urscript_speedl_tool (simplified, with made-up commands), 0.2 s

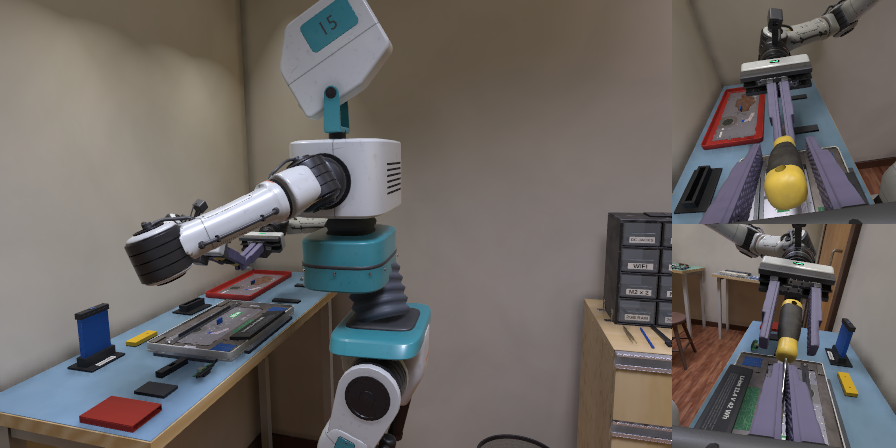R -270 289 1299, -30 28 -91, -95 0 31, 5. L -286 266 1254, 29 44 85, 95 -1 -32, 52. Base. Camera 449, 0 14 99, 100 2 0

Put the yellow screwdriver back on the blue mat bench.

right: speedl(in_tool([0.000, -0.001, 0.005, 0.00, -0.39, 0.00]), a=5)
right: rq_move(254)
left: speedl(in_tool([-0.021, -0.004, -0.025, -0.09, -0.49, -0.11]), a=5)
left: rq_move(152)
set_base([0.000, 0.000, 0.00])
